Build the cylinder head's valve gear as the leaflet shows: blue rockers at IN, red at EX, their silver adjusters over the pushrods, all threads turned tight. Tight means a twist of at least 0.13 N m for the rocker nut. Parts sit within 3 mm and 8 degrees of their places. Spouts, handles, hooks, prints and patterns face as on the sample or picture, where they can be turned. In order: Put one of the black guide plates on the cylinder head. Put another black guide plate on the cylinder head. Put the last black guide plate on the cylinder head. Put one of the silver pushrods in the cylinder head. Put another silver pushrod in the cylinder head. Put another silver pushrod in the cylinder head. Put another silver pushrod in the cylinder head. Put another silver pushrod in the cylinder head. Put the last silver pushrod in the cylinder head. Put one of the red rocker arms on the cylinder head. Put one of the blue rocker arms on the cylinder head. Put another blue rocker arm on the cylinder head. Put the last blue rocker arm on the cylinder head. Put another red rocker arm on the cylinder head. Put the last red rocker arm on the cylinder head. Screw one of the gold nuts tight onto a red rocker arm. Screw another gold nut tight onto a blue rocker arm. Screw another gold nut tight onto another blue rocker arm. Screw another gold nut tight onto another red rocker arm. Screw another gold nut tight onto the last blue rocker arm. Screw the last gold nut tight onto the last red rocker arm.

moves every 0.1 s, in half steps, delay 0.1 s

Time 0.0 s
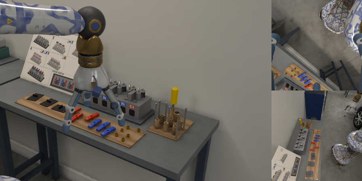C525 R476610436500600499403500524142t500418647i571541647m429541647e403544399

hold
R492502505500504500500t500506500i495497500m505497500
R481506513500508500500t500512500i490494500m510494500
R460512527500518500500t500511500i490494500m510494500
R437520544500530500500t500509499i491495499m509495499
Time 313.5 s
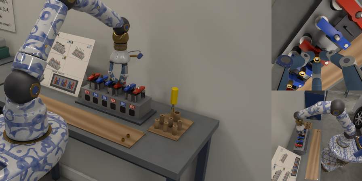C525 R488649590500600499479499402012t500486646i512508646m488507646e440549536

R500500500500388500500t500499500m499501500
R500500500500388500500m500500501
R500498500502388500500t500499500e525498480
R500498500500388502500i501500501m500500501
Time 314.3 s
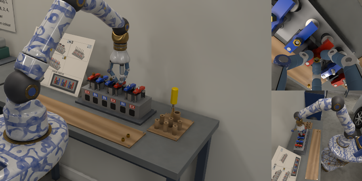C525 R488649589500600499600499495016t500484647i514508647m486508646e449548529

R500500500500388502500e529506482
R502500500500388500500
R500500498500388500500
R498500500500386500500
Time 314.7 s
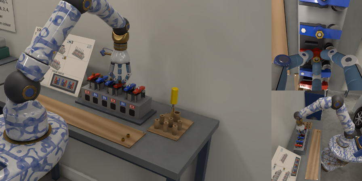C525 R488649590500600499568500573017t500483647i514508647m486509646e455550525

R500500500500388500500
R500500500500388500500
R500500500500388500500
R500500500500388500500e531514484
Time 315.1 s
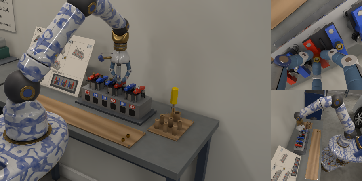C525 R488649590500600500488500599017t500483647i514508647m486509646e459551522

R500500500500388500500
R502500500500388500500
R500498500500388500500
R500500498498390500500
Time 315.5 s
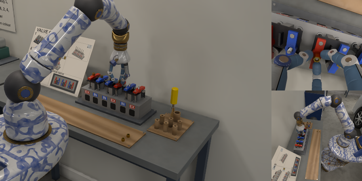C525 R488649590500600500416500555017t500483647i514508647m486509646e466554519

R500500500500406500500
R500500500500424500500
R500500500500456500500
hold
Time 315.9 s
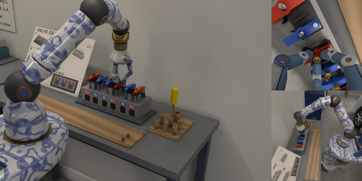C525 R488649590500600499400500492017t500483647i514508647m486509646e469557517

hold
hold
Rt500506500i495497500m504498500
R500500500500506500500
R500500500500530500500t500506499m504497500
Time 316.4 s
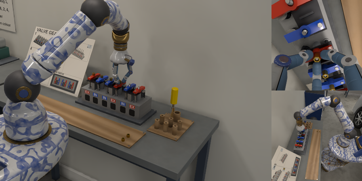C525 R488649590500600499400500491013t500486647i513507647m487508647e469557517

R500500500500558500500t500501499i499499499m504497500e492494503
R498500500500582500500t500503499i496498498m502498499
R500500500500596500500t500509496i489495494m508495495
R500500500500604500500t500514493i483492490m512492491
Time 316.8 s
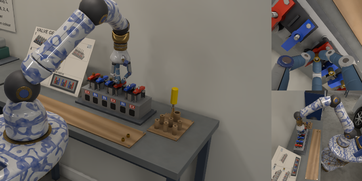C525 R488649590500600500408500539009t500487647i512506647m490507647e466554519

R500500500500606500500t500515492i482491489m515491490
R500500500500604500500
R500498500500604500500
R500498500500602500500
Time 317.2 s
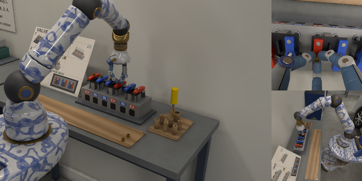C525 R488650590500600500465500594006t500489647i510505646m490506646e460551522

R500498500500602500500t500513493
R500498500500604500500e483494511
R500498500500606500500
R500498500500604500500
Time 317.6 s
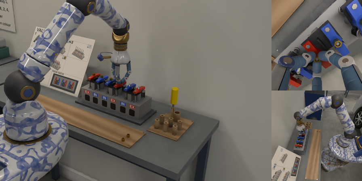C525 R488650589500600499543501590006t500489647i510505646m490506646e455550525

R500498500500604500500
R500498500500604500500
R500498500500602500500
R500498500500604500500
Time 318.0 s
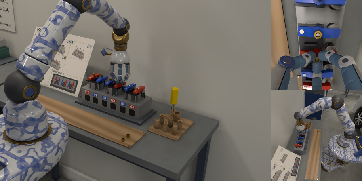C525 R488650589499600500595501532006t500489647i510505646m490506646e450549528

R500498500498602498500
R502498500498592498500i483492491m514490491
R502498500500580500500
R500498500500568500500
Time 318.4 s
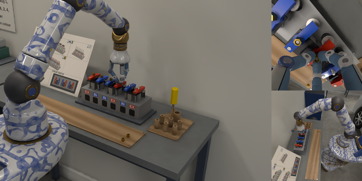C525 R488650590500600499592500460006t500489647i510505646m490506646e446549531

R500498500500558500500t500512494i486494492m512491492
R500500498500550500500t500511495i487495493m511492493
R500500498500542500500t500510495i488496494m510492493e498498502
R500500500500538500500
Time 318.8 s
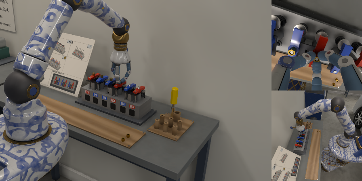C525 R488650589500600499567500425007t500489647i510505646m490506646e444548533

R500500500500534500500
R500500500500528500500t500511494i487496493
R500500500500522500500t500512493i485495492m512490492
R500500498500520500500t500513493i483494491m513489491
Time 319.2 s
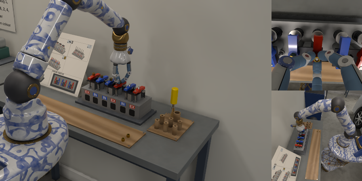C525 R488650590500600500547500412007t500489647i511505646m490507646e443548533

R500500500500518500500t500514493m514488490
R500498500500516500500
R500498500500514500500
hold
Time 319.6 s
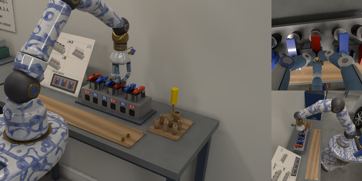C525 R488650590500600500535500406007t500489647i511505646m490507646e442548534

hold
R500500498500508500500t500517490i478492487m517485487
R500500498500514500500t500526483i468486475m527479475
R500500500500514502500t500531477i463483467m532477467
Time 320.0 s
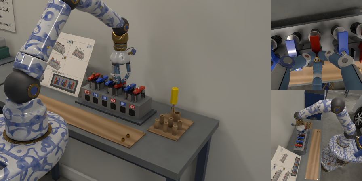C525 R488650590501600500530500405006t500489647i511504646m491507646e442548534

R502500500500514502500i462483466m532477467
R502498500500514500500
R500498498500514500500i462484467m531476467
R500498498500514500500
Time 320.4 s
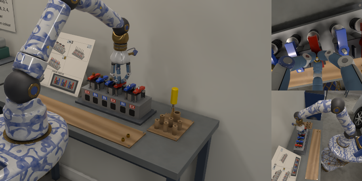C525 R488650590500600500520500402005t500490646i511504646m492507645e442548535

R502498498500512500500
R502498498500512500500
R502498498500512500500
R502498498498512500500
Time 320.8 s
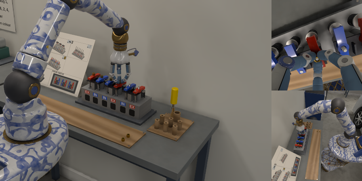C525 R488650590500600500511500401005t500490646i511503646m492508645e441548535

R502498498500512502500t501530478i461486467m530474467
R502498498500512502500
R502498498500512500500
R502498498500512500500
